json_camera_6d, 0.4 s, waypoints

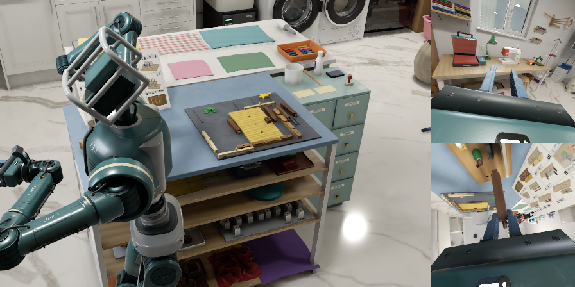R -454 -246 2057, 55 24 80, -69 -41 60, 19. L -688 71 1480, -99 -7 9, 11 -54 84, 30. Base. Camera 1225, 0 -83 -55
{"right": {"position": [-0.454, -0.246, 2.057], "rotation": [-0.466, 0.883, 0.059, -0.692, -0.405, 0.598], "gripper": 0.019}, "left": {"position": [-0.688, 0.071, 1.480], "rotation": [0.009, -0.840, -0.542, 0.108, -0.539, 0.836], "gripper": 0.030}, "base": [0.000, 0.000, 0.000]}

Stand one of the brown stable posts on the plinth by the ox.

{"right": {"position": [-0.454, -0.246, 2.057], "rotation": [-0.466, 0.883, 0.059, -0.692, -0.405, 0.598], "gripper": 0.000}, "left": {"position": [-0.687, 0.071, 1.480], "rotation": [0.009, -0.840, -0.542, 0.108, -0.538, 0.836], "gripper": 0.030}, "base": [0.013, 0.001, 0.000]}
